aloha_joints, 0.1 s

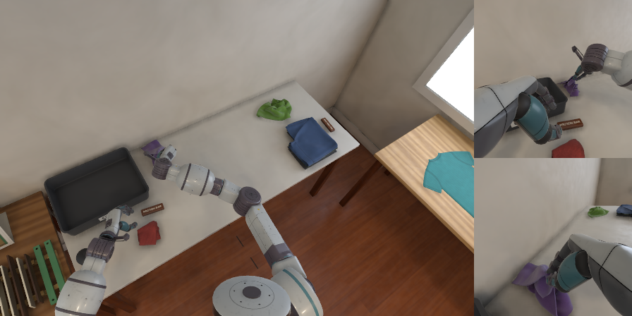R joints 115 14 -65 65 21 -91 125, 1070 -64 137, 58 20 -79, 31 -95 -2, 0, tips 22 46 154, 30 64 155, 6 59 154. L joints 133 69 -88 113 83 -42 53, 778 215 199, 10 -53 -84, -98 8 -17, 40, tips 22 -28 153, 30 -89 154, 6 -89 155. Torso joints 272. Base. Camera 142 183 1546, 41 -36 -84, -55 -83 8
[2.322, 1.196, -1.540, 1.971, 1.457, -0.730, 0.920, 0.34, 0.022, -0.028, 0.153, 0.030, -0.089, 0.154, 0.006, -0.089, 0.155, 2.012, 0.237, -1.141, 1.134, 0.370, -1.584, 2.179, 0.00, 0.022, 0.046, 0.154, 0.030, 0.064, 0.155, 0.006, 0.059, 0.154, 0.272, 0.000, 0.000, 0.000]

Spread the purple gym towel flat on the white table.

[2.322, 1.195, -1.541, 1.970, 1.457, -0.730, 0.920, 0.34, 0.021, -0.028, 0.153, 0.030, -0.089, 0.154, 0.006, -0.089, 0.155, 2.041, 0.266, -1.159, 1.186, 0.365, -1.593, 2.115, 0.00, 0.025, 0.074, 0.142, 0.029, 0.046, 0.147, 0.006, 0.052, 0.150, 0.272, 0.000, 0.000, 0.000]
